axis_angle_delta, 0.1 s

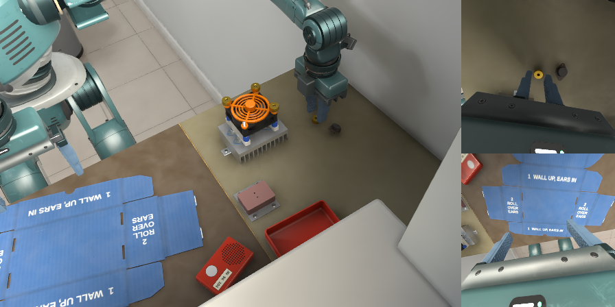R 416 13 988, 0 0 -100, 0 -100 0, 110. L 410 548 816, 0 -1 -100, 100 0 0, 26. Base. Camera 872 148 1459, -57 23 -79, 49 86 -10

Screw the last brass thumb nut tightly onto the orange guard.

right position: 0.0 0.0 0.0
left position: 0.1 0.0 -1.3
base: 0.0 0.0 0.0
